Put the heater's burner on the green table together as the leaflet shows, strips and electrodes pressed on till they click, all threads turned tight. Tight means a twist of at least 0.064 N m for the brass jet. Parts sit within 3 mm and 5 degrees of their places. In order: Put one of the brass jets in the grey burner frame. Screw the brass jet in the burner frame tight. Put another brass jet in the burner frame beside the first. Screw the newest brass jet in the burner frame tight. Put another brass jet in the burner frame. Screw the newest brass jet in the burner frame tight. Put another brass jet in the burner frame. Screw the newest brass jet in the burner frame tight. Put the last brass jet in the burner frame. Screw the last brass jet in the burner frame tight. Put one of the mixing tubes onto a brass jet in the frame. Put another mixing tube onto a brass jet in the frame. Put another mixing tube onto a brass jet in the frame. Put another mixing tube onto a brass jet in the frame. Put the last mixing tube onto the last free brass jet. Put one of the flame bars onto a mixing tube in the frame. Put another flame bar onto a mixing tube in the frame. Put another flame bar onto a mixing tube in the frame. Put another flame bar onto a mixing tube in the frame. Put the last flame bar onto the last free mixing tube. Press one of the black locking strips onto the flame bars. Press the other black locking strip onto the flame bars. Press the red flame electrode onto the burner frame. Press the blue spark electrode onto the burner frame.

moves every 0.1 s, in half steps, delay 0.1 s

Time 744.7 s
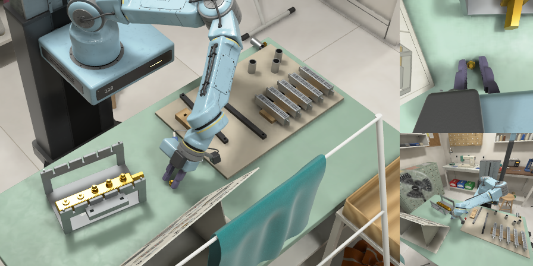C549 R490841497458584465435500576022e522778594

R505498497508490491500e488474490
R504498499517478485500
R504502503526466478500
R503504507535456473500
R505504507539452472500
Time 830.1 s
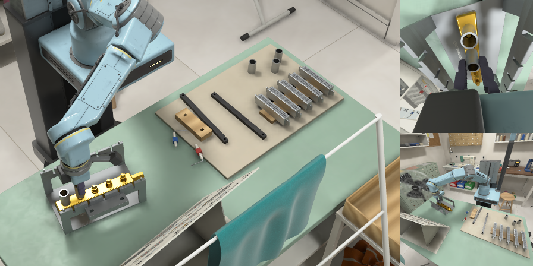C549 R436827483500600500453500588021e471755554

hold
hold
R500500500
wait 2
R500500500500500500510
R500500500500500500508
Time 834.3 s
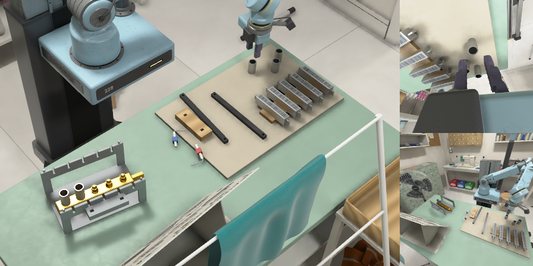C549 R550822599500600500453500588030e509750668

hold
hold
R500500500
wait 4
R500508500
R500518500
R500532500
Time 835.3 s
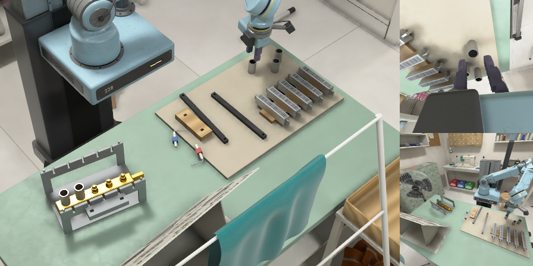C549 R549825599500600500453500588030e511752668

R500540500
R500536500
R500524500
R500510502
hold
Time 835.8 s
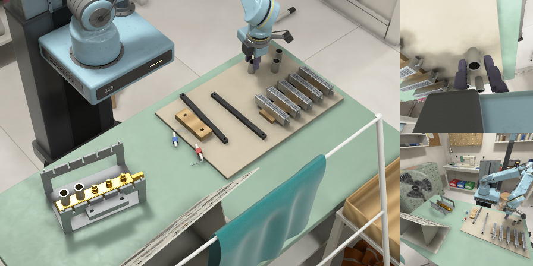C549 R549834599500600500453500588030e514757668

R500500502
R500500502500502500470
R500500500
hold
hold
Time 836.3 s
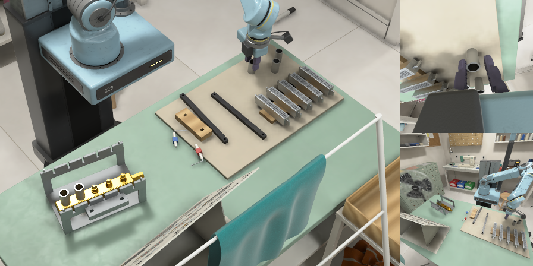C549 R549834600500600500453500588030e514757669

hold
hold
hold
hold
hold
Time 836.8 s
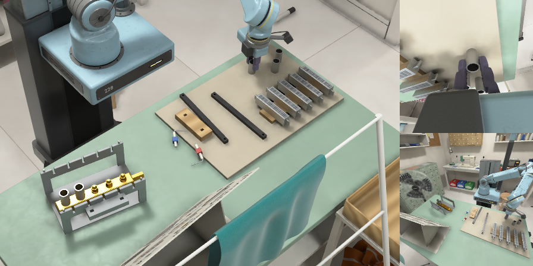C549 R549834600500600500453500588021e514757669

hold
R491498492
R481496481
R466490462
R450484445e500478464
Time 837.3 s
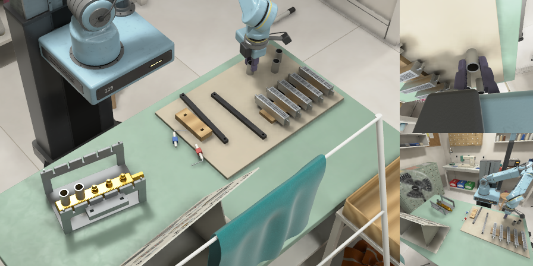C549 R547834598500600500453500588021e513756667

R435480428e500472449
R426480421e498466439
R421478414e496464430
R423478416e494466428
R423478416e492470426
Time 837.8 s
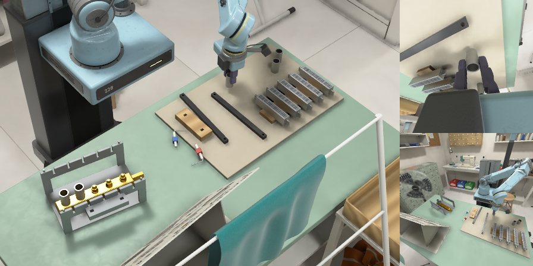C549 R529829578500600500453500588021e513748653

R423478416e489472421
R423476414e485474418
R425478416e485478418
R423478414e482480416
R421478414500500500500e478482413
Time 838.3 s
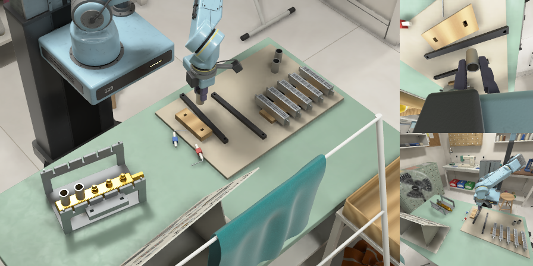C549 R508823556500600501453500588021e509740631

R421478416e476488415
R423478416
R425478416
R421478414
R423478416
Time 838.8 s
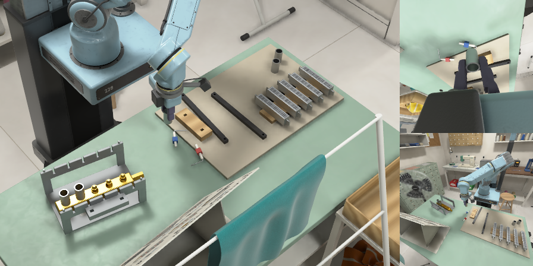C549 R486817532500600501453500588021e502737607

R421478414e461506416
R423478416e461512418
R423478416e455514417
R421478414e449516416
R423482414e445520418
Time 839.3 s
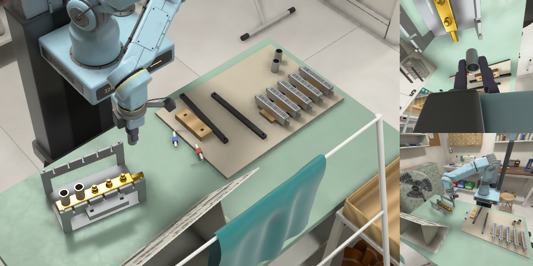C549 R465810509500600501453499588021e490738584

R427500419e447530420
R431522426e452540423
R450548447
R472566471
R492556488
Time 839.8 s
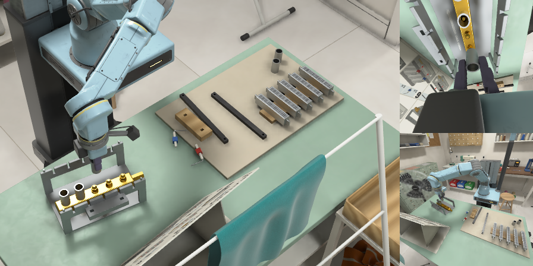C549 R445813489500600501453499588021e477747563

R501536496
R500516500
hold
hold
hold
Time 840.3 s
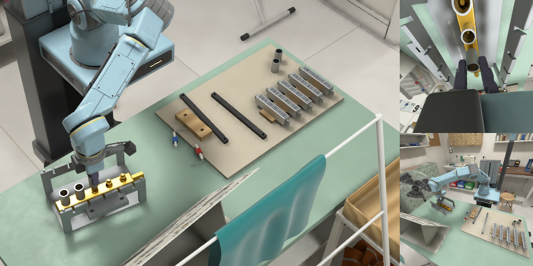C549 R444822487500600500453500588021e477752560

hold
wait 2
R502510500
R502520502
R502526502
R500526500500498500500
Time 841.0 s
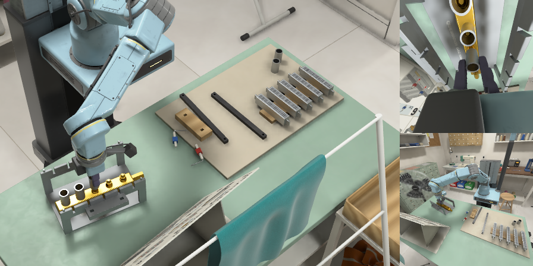C549 R444825488500600500453500588021e477752559

R500522500
R500516500
R500508500
hold
R500502500
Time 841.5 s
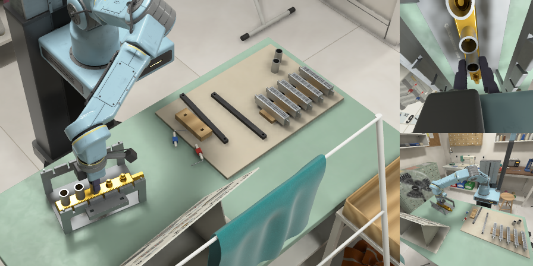C549 R444829488500600500452500588021e478755558

hold
hold
R500502500500500500510
R500502500500500500509
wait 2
R500492500
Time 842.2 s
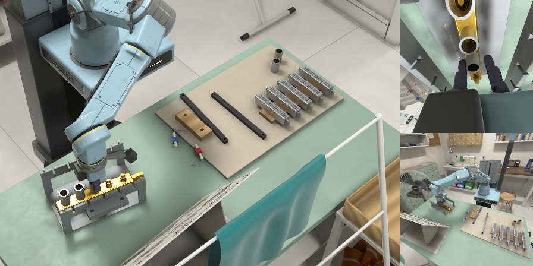C549 R444829488500600500452500588030e478755558

R502482498
R502460498
R504438501e497476516
R521434520
R551454547
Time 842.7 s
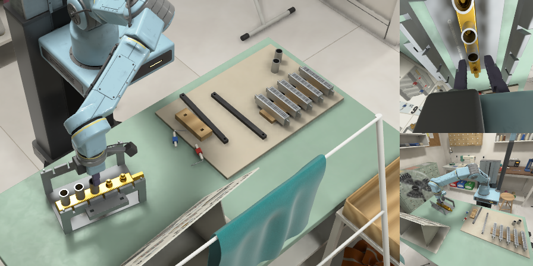C549 R445821487500600500453500588030e477751560

R575474570
R584492579
R586502581e559478583
R586504581e557484585
R588502582e550484586
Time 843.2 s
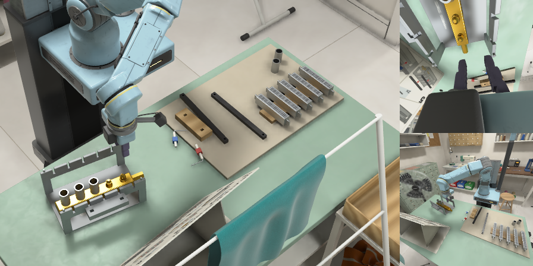C549 R464815505500600500452500588030e490742580

R585502583
R587504584
R588504582
R587502584e534500589
R587504584
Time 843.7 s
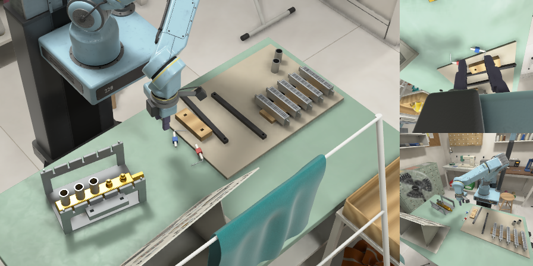C549 R488816528500600500452500588030e502738604

R587504584
R586502581
R589502584e522514585
R589504584
R588504582
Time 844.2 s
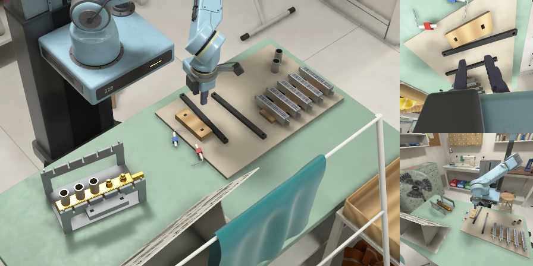C549 R512816550500600500453500588030e509740628

R588504582
R587504584
R587504584e511528567
R586502581e512532563
R588504582
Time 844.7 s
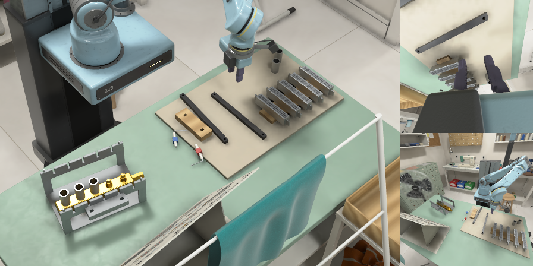C549 R537817573500600500453500588030e512746648

R588504582
R587504584
R578510576
R565520562
R546526542
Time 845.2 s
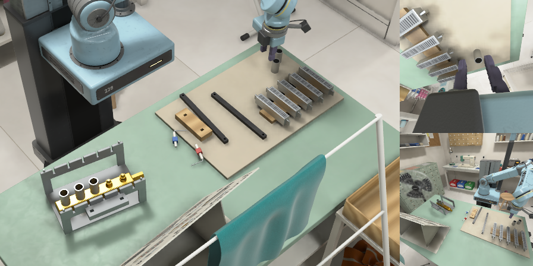C549 R560819595500600500453500588030e514754661

R523530520e512530514
R505522505
R502512500
hold
hold
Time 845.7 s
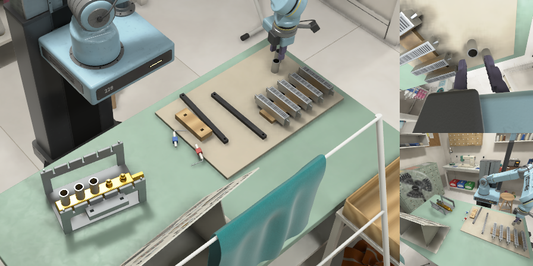C549 R567824600500600500453500588030e517760664

hold
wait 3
R500508500
R500518500
R498532500
R498540500500502500500
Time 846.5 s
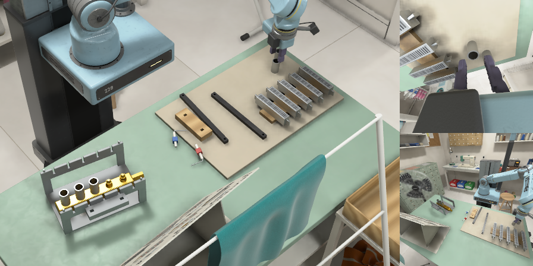C549 R567827600500600500453500588030e518761664

R500536500
R500524500
R498510500
R498502502
hold
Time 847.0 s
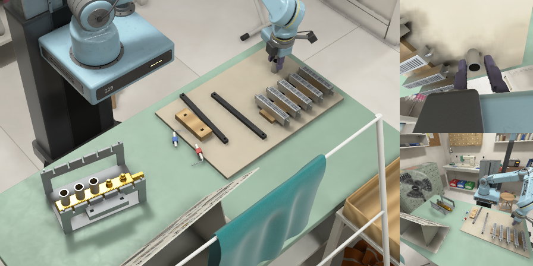C549 R567834600500600500453500588030e519765665

hold
R500500500500500500470
hold
hold
hold
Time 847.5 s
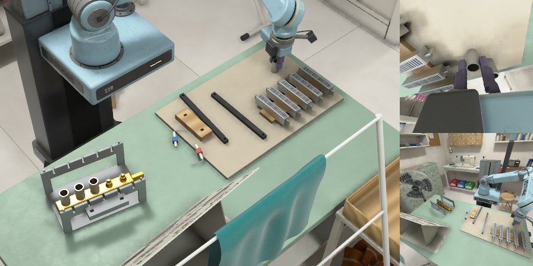C549 R567834601500600500453500588022e519765665

hold
hold
hold
hold
R498488498
R493474493
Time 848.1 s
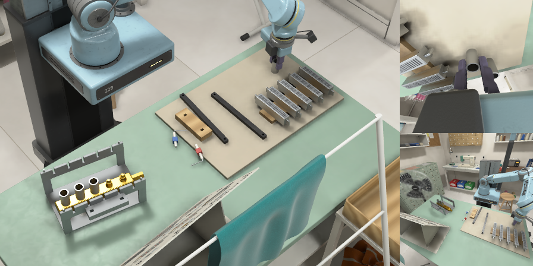C549 R566834601500600500453500588021e519765665

R474468475
R451472451
R431480429e493468468
R418490419
R413496414
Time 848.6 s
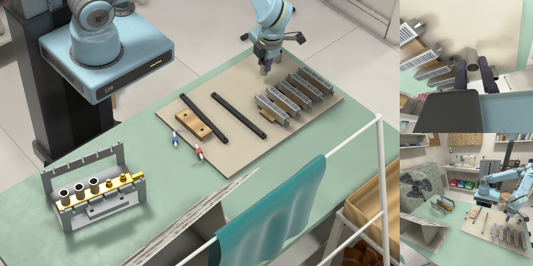C549 R554827589500600500453500588021e517758660

R413496414
R411496414e496474439
R411494416e497478435
R413494414
R413496412
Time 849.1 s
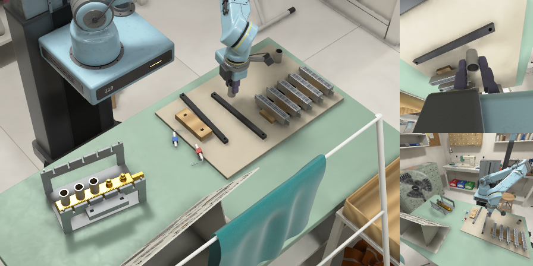C549 R530826566500600501453500588021e516750644

R413496414
R411494416
R413494416e486492414
R415496415
R413496412
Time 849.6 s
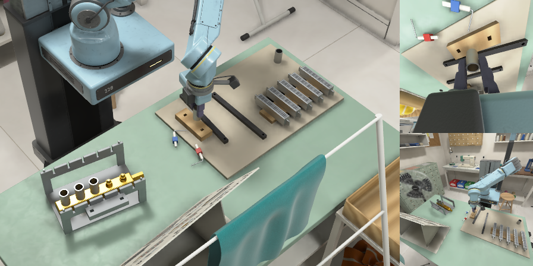C549 R505825542500600501453500588021e512744621

R413496416
R411494414
R413494414e467508409
R413494414
R415496415
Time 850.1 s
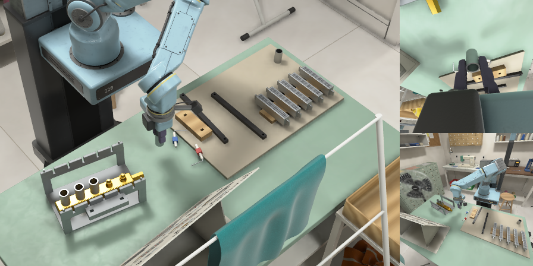C549 R481824519500600501453500588021e503744595

R413496414
R415496417
R422496424e450522425
R434496436e456522438
R455498456e467516458
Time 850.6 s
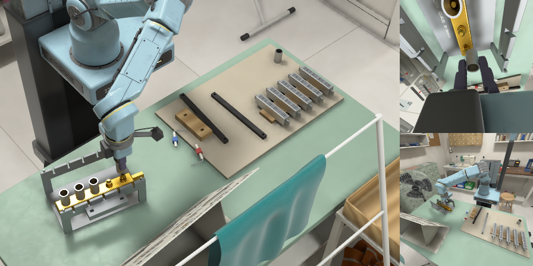C549 R458822497500600501453499588021e489748571

R470498473e478510474
R488500488
hold
R500500500
hold
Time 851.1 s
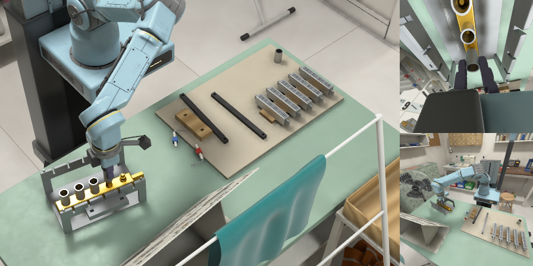C549 R452822492500600500453500588021e484751565

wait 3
R500508500
R500518500
R500526500
R500528500
R500524500
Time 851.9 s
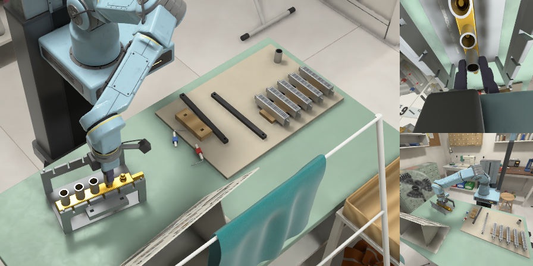C549 R452826492500600500453500588021e484752564

R500516500500498500500
R500508500
hold
hold
R500502500500500500510
R500502500500500500509
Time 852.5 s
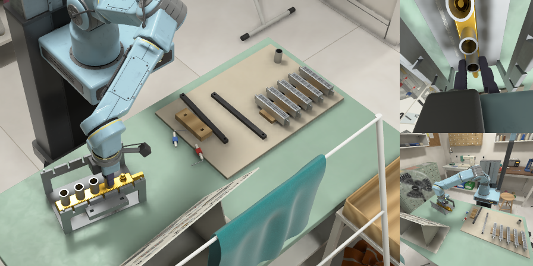C549 R452829492500600500452500588021e484754563

hold
hold
R500492500
R500482498
R502462498
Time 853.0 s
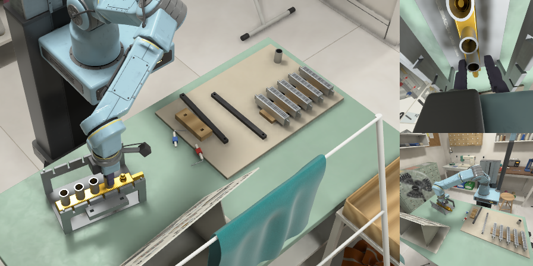C549 R453828492500600500452500588030e484754563

R504438501
R519434519
R545456548e531466556
R569480571
R582496581
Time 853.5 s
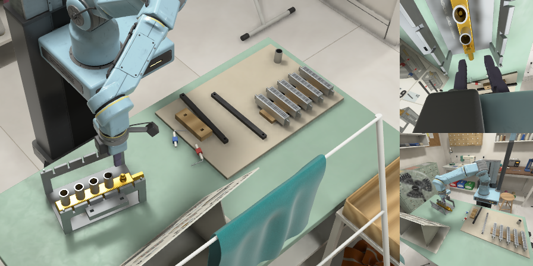C549 R459815499500600500452500588030e486746571

R579504584
R583508587e550486590
R585508587e550492590
R583508587e544494591
R581506587
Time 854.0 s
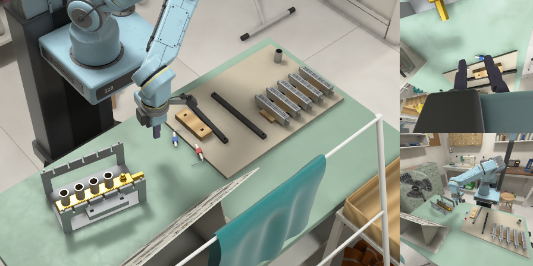C549 R482817522500600500452500588030e500741595

R579508584
R581508585
R583508585
R581508585e525512589
R581508587e523518589
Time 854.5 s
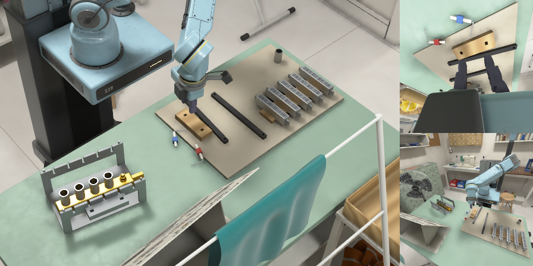C549 R505819545500600500452500588030e508740619

R583508585
R581508585
R583508585
R581506585
R581508585e508528572
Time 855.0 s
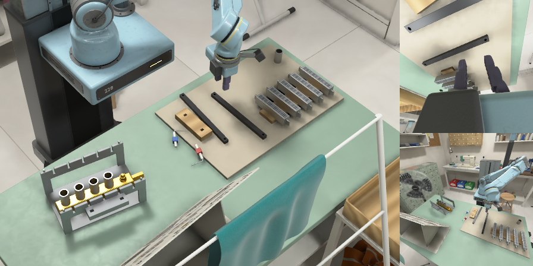C549 R528821568500600500453500588030e512745643

R581508585e507532568
R583508585e503532563
R581506585
R581508585
R583508587
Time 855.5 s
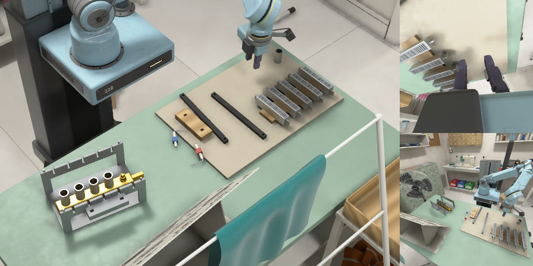C549 R550823591500600500453500588030e514753661

R578508580
R566506568e507534532
R550506553e506528523
R534504536
R517502517
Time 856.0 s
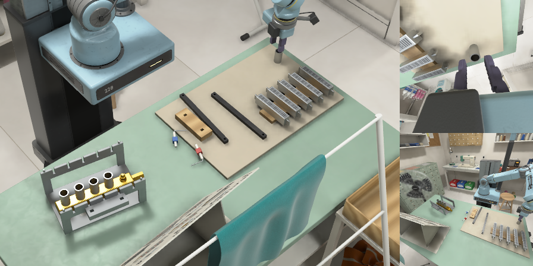C549 R568824610500600500453500588030e515761670

R507500505
hold
hold
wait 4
R500508500
R500518500
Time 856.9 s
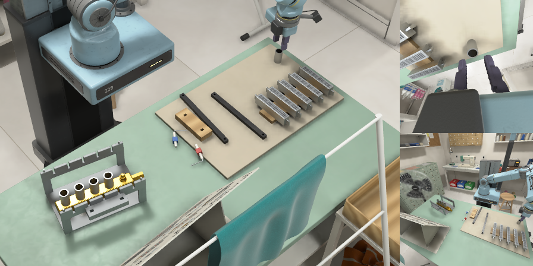C549 R570824611500600500453500588030e515762671

R498532500
R498540500500502500500
R500536500
R500524498
R498510500
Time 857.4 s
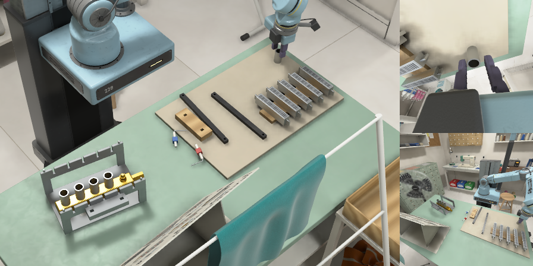C549 R570833611500600500453500588030e517767672

R498502502
R499500504
hold
hold
R500500500500500500470
